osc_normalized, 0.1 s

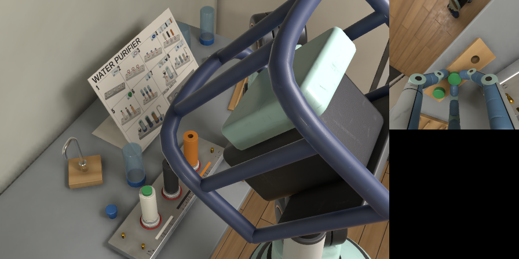R 250 -334 32, 0 0 -100, 97 26 0, 25, tips 0 -22 147, 17 10 145, -18 11 145. Base. Camera -69 547 1189, 34 -57 -75, -86 -50 0

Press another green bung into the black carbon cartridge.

[0.000, 0.000, 0.000, 0.000, 0.000, 0.000, 0.85, 0.000, 0.000, 0.000, 0.000, 0.000, 0.000, 0.000, 0.000, 0.000, 0.000, 0.000, 0.000]
